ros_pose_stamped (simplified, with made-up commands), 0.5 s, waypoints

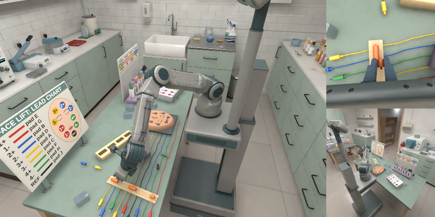R 409 538 53, 45 -6 -89, -14 -99 0, 15. Base. Camera 61 1022 831, 22 -78 -58, -96 -27 -1
pose: {position: {x: 0.4090, y: 0.5384, z: 0.0526}, orientation: {x: 0.970, y: -0.068, z: 0.232, w: 0.017}}
gripper: {position: 0.0153}
base: {forward: 0.0000, left: 0.0000, turn_left: 0.000}

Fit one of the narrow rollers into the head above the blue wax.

pose: {position: {x: 0.5022, y: 0.4126, z: 0.1167}, orientation: {x: 0.978, y: -0.206, z: -0.003, w: -0.008}}
gripper: {position: 0.0134}
base: {forward: -0.0001, left: 0.0000, turn_left: -0.001}
